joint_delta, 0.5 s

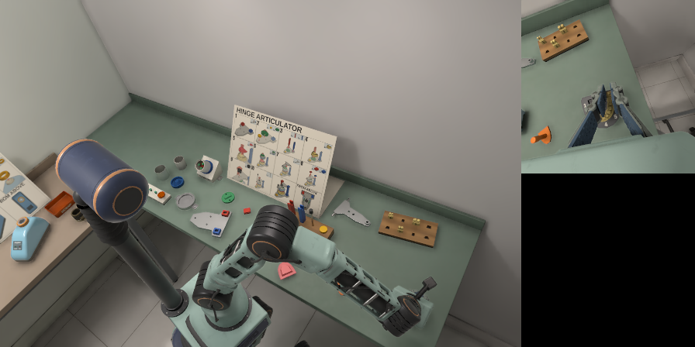R joints 53 30 -9 106 60 47 -114, 431 -387 81, 60 10 -80, 16 -99 0, 12. Torso joints 285. Base. Camera -72 -551 1191, 36 58 -73, 72 -67 -18

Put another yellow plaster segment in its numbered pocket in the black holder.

R502505503501505496494495 B500500500
